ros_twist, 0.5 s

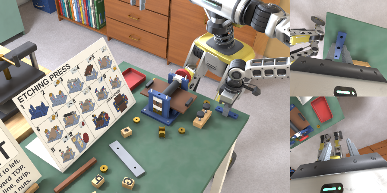R 323 -209 1142, 0 1 -100, -1 -100 -1, 48. L 277 284 856, 0 0 -100, 97 25 0, 21. Base. Camera 1111 743 1761, -48 -55 -68, -75 66 0

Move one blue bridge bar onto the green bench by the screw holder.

right_twist: {linear: {x: 0.000, y: 0.000, z: 0.000}, angular: {x: 0.00, y: 0.00, z: 0.00}}
right_gripper: {position: 0.048}
left_twist: {linear: {x: -0.001, y: 0.000, z: -0.007}, angular: {x: 0.00, y: 0.00, z: 0.00}}
left_gripper: {position: 0.034}
cmd_vel: {linear: {x: 0.000, y: 0.000}, angular: {z: 0.000}}
